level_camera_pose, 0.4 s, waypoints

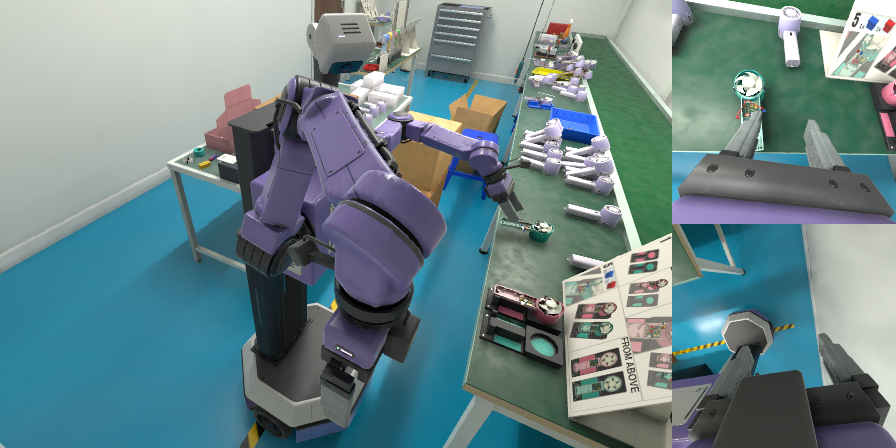R 45 376 210, 0 100 0, -50 0 -87, 94. L 595 613 883, 58 71 -38, -54 0 -84, 60. Base. Camera 720, 3 61 79, 100 -5 0
R511594303500600500450500413094 L649653471558571462446500416060 B500500500

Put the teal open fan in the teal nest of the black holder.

R511594302 L652657481565573479469500405060
